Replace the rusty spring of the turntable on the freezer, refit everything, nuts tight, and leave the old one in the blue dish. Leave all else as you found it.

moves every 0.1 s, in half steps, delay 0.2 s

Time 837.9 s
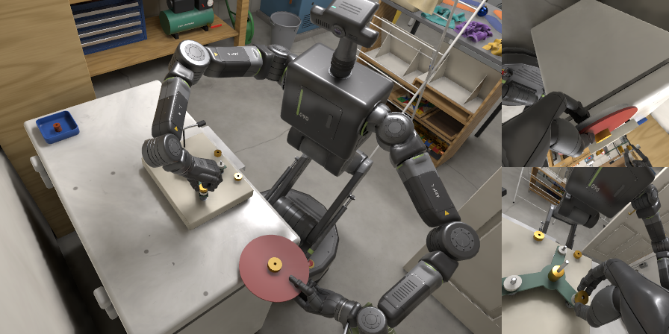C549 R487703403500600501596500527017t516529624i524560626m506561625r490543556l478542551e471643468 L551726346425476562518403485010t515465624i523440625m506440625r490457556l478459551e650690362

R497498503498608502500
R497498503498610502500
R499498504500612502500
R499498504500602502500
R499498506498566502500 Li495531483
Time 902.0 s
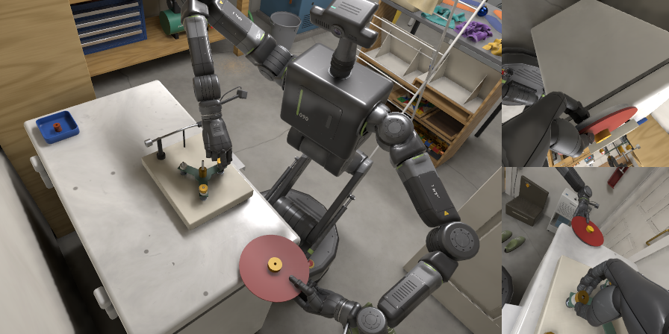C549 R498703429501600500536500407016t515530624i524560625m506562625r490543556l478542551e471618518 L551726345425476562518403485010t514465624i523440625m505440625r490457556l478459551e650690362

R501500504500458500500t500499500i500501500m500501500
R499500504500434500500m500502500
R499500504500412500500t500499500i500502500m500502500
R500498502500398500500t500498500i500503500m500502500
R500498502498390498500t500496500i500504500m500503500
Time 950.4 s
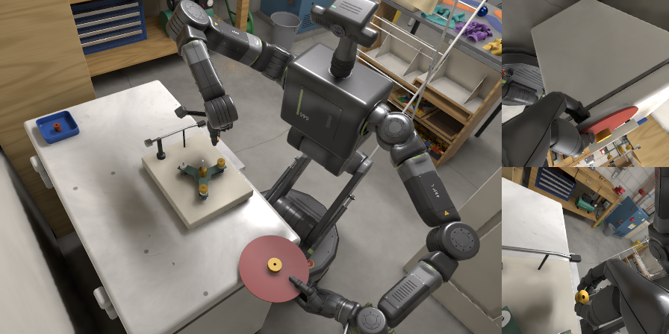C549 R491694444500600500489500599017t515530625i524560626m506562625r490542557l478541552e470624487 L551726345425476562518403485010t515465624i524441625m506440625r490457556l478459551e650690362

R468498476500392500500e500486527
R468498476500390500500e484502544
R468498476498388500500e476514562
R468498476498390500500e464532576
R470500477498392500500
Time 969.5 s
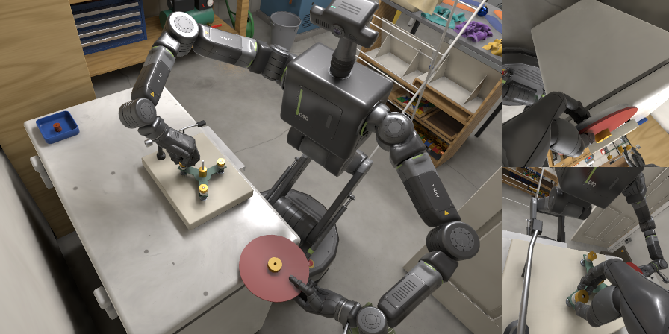C549 R470703426500600501600500494017t515530624i524562625m506563625r490543556l478542551e461639496 L551726346425476562518403485010t515465624i523441625m506440625r490457556l478459551e650690362

R502496502498610502500e503504595
R502496502498604500500i498495498
R500496500498580498500
R500496500498540500500t502510497m500496498
Rt502508498m500497499
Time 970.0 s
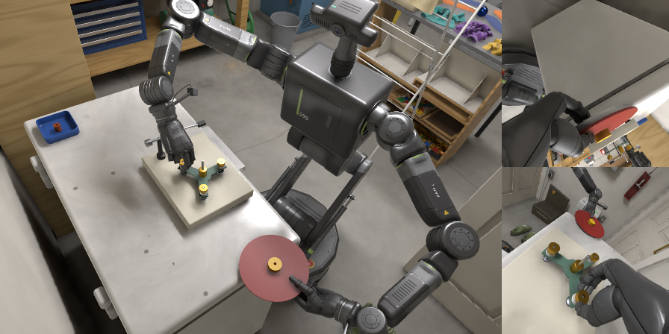C549 R470703426500600501545501411017t514531624i524562625m506563625r490543556l478542551e462637522 L551726346425476562518403485010t515465624i523441625m506440625r490457556l478459551e650690362

hold
R500496502500500500500t501510497
hold
hold
Lt507454472
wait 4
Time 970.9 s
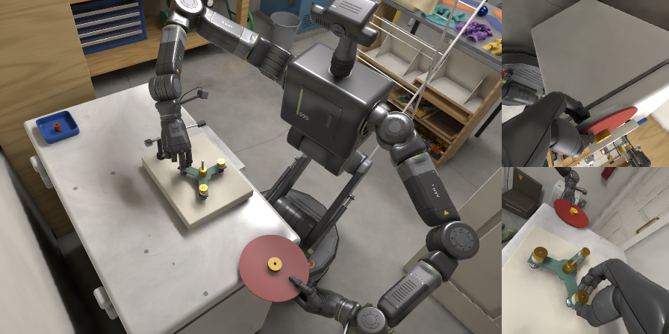C549 R470703426500600500536500407017t515531624i524562625m506563625r490543556l478542551e462636523 L551726346425476562518403485010t515465624i523441625m506440625r490457556l478459551e650690362

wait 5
R502496500500492500500t500505499i500497499m500499499
R502498500500480500500t500499500i500501500m500501500e492520492
R500498502500458500500
R500498502500434500500t500499500i500502500m500502500
R502498502500412500500t499498500i500502500m500503500
R502498502500398500500i500502500
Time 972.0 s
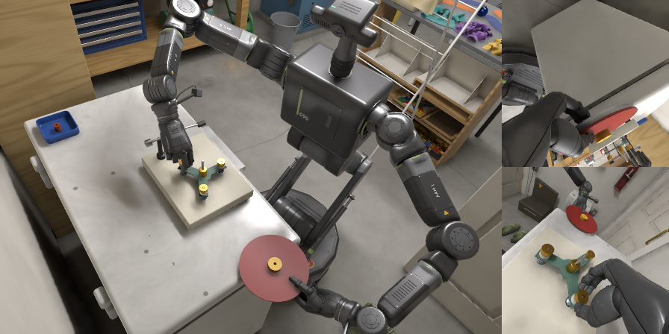C549 R470703426500600501560501420020t516528624i524564625m506564625r490543556l478542551e460641519 L551726346425476562518403485010t515465624i523441625m506440625r490457556l478459551e650690362

R502498502500390498500
R502498502500388498500i500502500m500501500r500499502l500499501
R502500502500388500500m500501500r500498503l500499504
R501500504500390500500r500499503l500499503e519496398
R501498504500388500500t500499500i500501500r500499506l501499505
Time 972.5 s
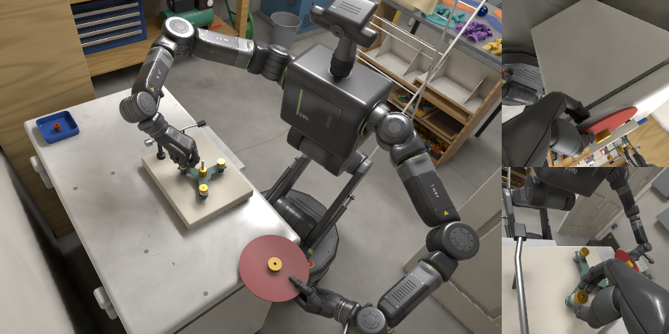C549 R470703426500600500600500493025t515527624i524566625m506567625r490542557l478541551e459646501 L551726345425476562518403485010t515465624i523441625m506440625r490457556l478459551e650690362

R501496504500390502500r500499505
R502498502500388502500r500500504l500500503e531480429
R500500502502390502500r500500502l500500502e536464443
R499498504502390502500r500500502e539446454
R499498504500390500500m501500500
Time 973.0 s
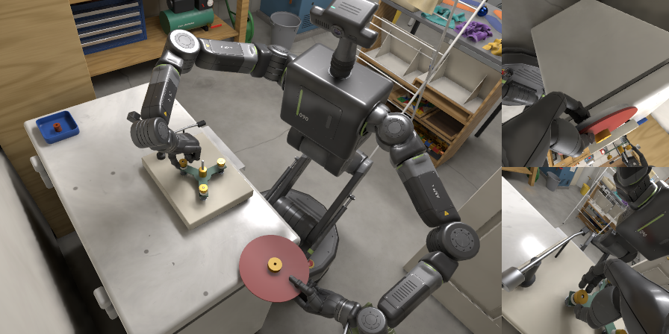C549 R470703426500600500552500586026t515526624i524567625m506567625r490541564l478540558e466642477 L551726345425476562518403485010t515465624i523441625m506440625r490457556l478459551e650690362

R499496504500390500500l501500501
R499500504500390500500r500499501
R499498504500390500500
R499498504500390500500l500499501
R501498504500390500500
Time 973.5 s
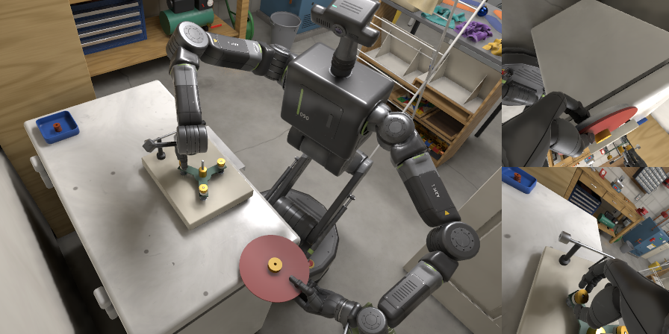C549 R470703426500600500466500594026t515526624i524567625m507567625r490540566l479540559e470635475 L551726345425476562518403485010t515465624i523441625m506440625r490457556l478459551e650690362

R502496502500390498500
R502498502500390498500e485484566
R499498504500390500500
R499498504500390500500
R499496504498392500500
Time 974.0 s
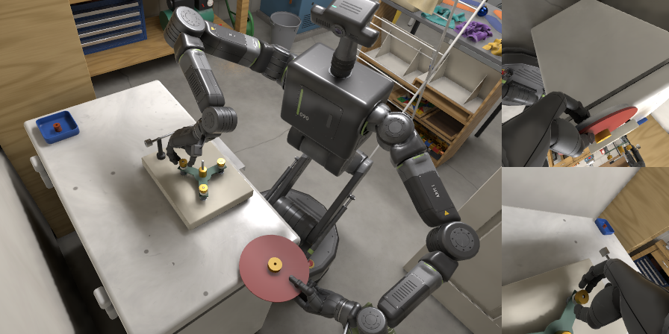C549 R470703426500600501403500523026t515526624i524567625m507567625r490540566l478539560e466631487 L551726345425476562518403485010t515465624i523441625m506440625r490457556l478459551e650690362

R499498504498390498500
R501500504500390498500e486534608
R499498504500394500500
R500498502498402500500
R498498502498410498500
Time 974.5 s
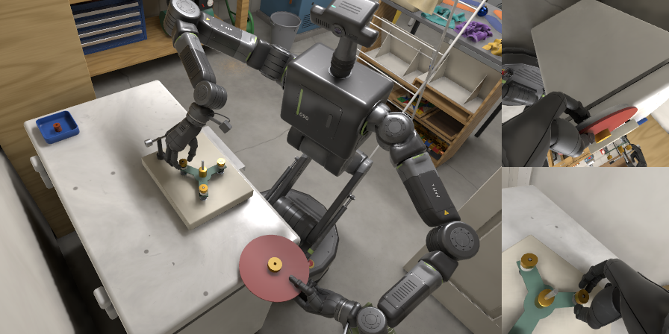C549 R470703426500600502427501431026t515526624i524567625m507567625r490540566l478539560e461637513 L551726345425476562518403485010t515465624i523441625m506440625r490457556l478459551e650690362

R498498502498416498500
R498498502498424498500
R500498502498450500500e499510512
R500496502498478500500
hold
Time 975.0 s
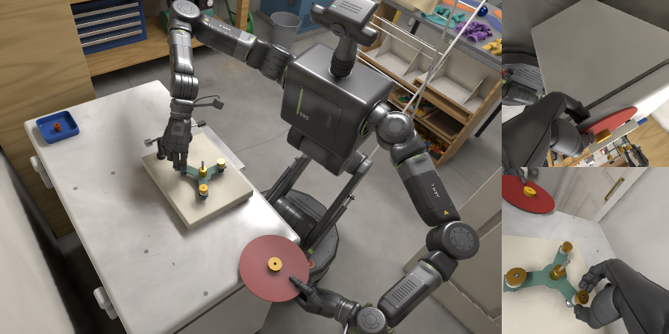C549 R470703426500600501493501400026t515526624i524567625m507567625r490540566l478539560e460645527 L551726346425476562518403485010t515465624i523441625m506440625r490457556l478459551e650690362

hold
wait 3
R501500504
hold
hold
hold
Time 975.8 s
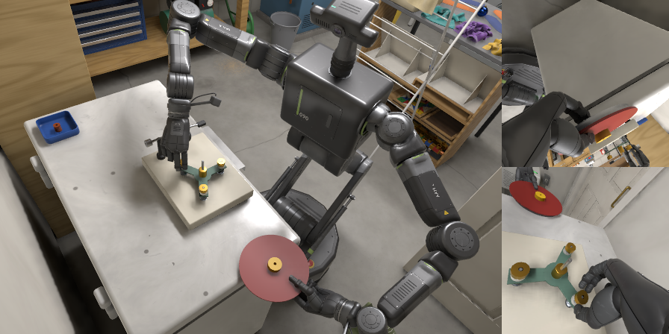C549 R470703426500600500498500400026t515526624i524567625m507567625r490540566l478539560e461645527 L551726346425476562518403485010t515465624i523441625m506440625r490457556l478459551e650690362

hold
R500498502500508500500t500502500i500498500m500498500
R500498502500520500500t500505500i500496500m500495500
R502500502500542500500i500496500
R501500504500564500500t500499500i500496500m500495500
R502498502500582502500i500495500m500499500e495492468
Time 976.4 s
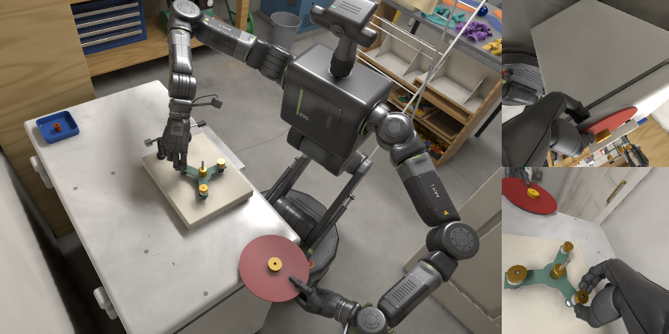C549 R470704426500600501483501402020t515529624i524564625m507564626r490540566l478539560e461644527 L551726346425476562518403485010t515465624i523441625m506440625r490457556l478459551e650690362

R502498502500592502500t501502500i500499500m499498499e490504446
R502498502500602500500t501507499i499498499m499496498r500500499l501500499
R499498504500606500500t501512497i499497498m499494497r500500497l501500497
R500496502500612502500t501512497i499495498
R500496502500612502500i499494498m500495498r500500497l501500497e520460388
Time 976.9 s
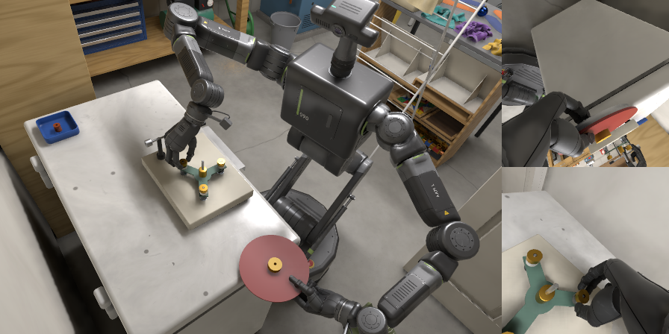C549 R470704426501600500416501446018t515530624i524563625m506563625r490540565l479539559e459641512 L551726345425476562518403485010t515465624i523441625m506440625r490457556l478459551e650690362

R500496502500610500500r500500497l501501497
R500496502502612500500t502511497r500500497e529474400
R499496504502612500500i499495499r500500497l500500498e535472411
R499496504502612500500r500500497l500500498e539472421
R499496504500612500500e540472433
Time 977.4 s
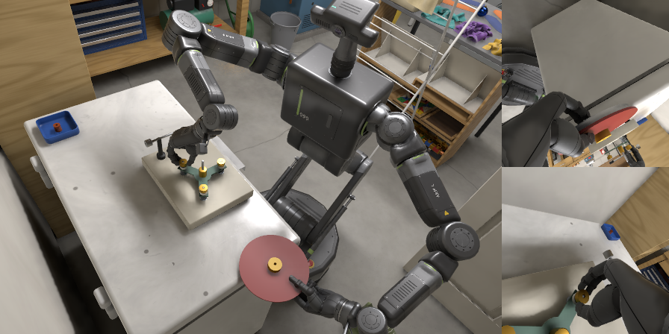C549 R470704426500600500405500531017t514530624i524562625m506562625r490540561l479540555e464636490 L551726345425476562518403485010t515465624i523441625m506440625r490457556l478459551e650690362

R499496504500612500500
R499496504500612500500r500501498l500501498e513512462
R499496504500612500500
R499496504500610500500
R499496504500610500500t503511497r499502499l500501499e492520498
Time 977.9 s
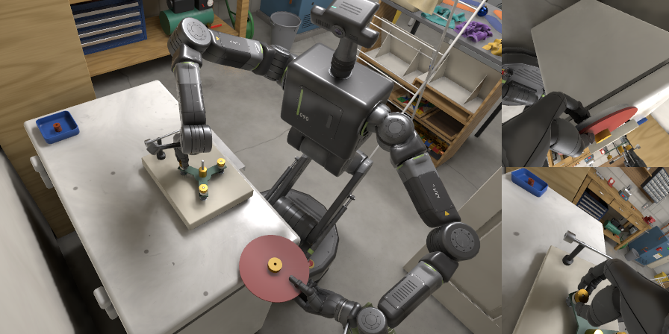C549 R470704426500600501475499597017t514530624i524563625m506562625r490540558l479540552e471632475 L551726345425476562518403485010t515465624i523441625m506440625r490457556l478459551e650690362

R499496504498610502500
R501496504498610502500
R501496506498610500500
R499496504500612500500
R499496504500610500500
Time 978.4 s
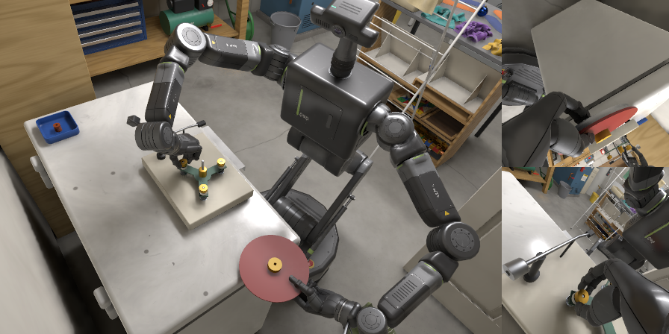C549 R470704426499600501567500574017t515530624i524563625m506562625r490542556l478541551e468637476 L551726345425476562518403485010t515465624i523441625m506440625r490457556l478459551e650690362

R501496504498612500500e472506588
R501496504498610502500e473514602
R501496504498610502500
R501496504498610502500e488508606
R501496504498612502500e496506608
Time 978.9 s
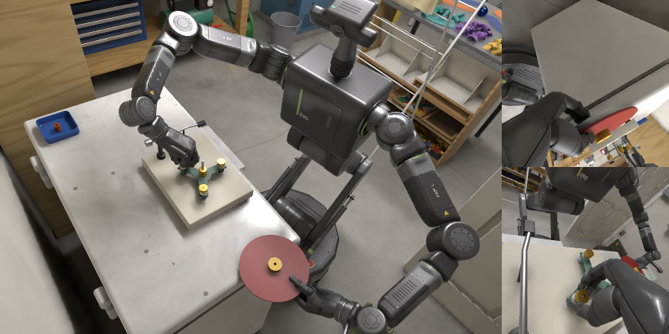C549 R470704426500600502599501485017t515530624i524563625m506562625r490542556l478541551e461639496 L551726345425476562518403485010t515465624i523441625m506440625r490457556l478459551e650690362

R501496504498608502500e503504595
R501496504498606502500
R503494503496580501500
R503494503496540501500
hold
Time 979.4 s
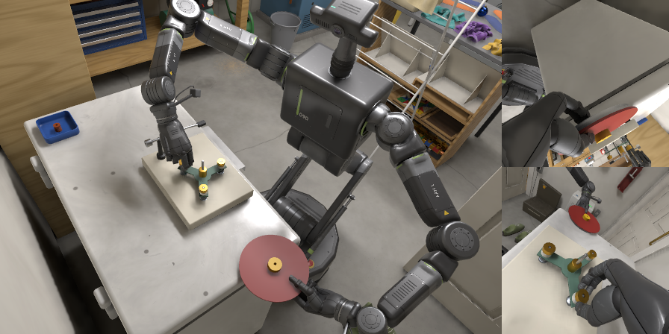C549 R470704426500600501540501408017t514530624i524563625m506562625r490542556l478541551e462637522 L551726346425476562518403485010t515465624i523441625m506440625r490457556l478459551e650690362

hold
Rt502509497m500496499r500501499
Rt502507498i499495498m500497499
Rr500501500
Rm500497499
Ri499496499l500500501
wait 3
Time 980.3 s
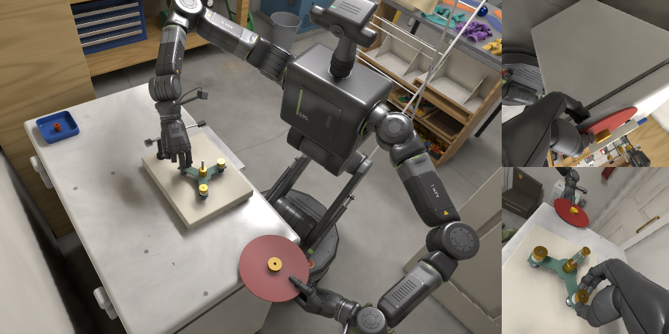C549 R470704426500600500536500407018t514530624i524563625m506562625r490543556l478541551e462636523 L551726345425476562518403485010t515465624i523441625m506440625r490457556l478459551e650690362

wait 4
R502496502500492500500
R502496502500480500500t501503500i500498500m500499500e490524490
R502498502500458500500t500499500i500501500m500501500 Li495531482
R502498502500436500500
R502498502500412500500t499498500i500502500m500502500 Li495531482
R502498502500396498500t499498500i500502500m500503500
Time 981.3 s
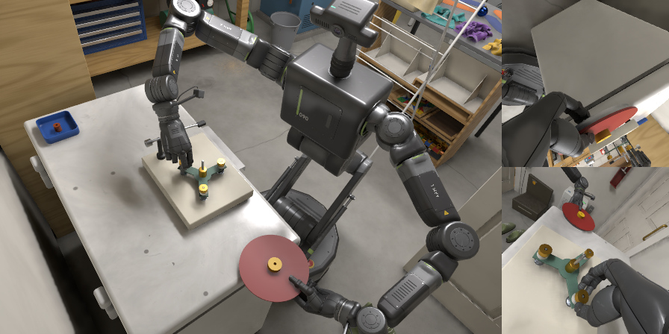C549 R470704426500600500549501413019t515529624i524564626m506563625r490543556l478541551e461640521 L551726346425476562518403485010t515465624i523441625m506440625r490457556l478459551e650690362

R502500502500390498500t500498500i500502500
R502498502500390500500
R502498502500390500500m500502500r500499501l500499501e512504394
R500498502500390500500i500501500r500498504l501499504
R499498504500390500500l500499503e525492407
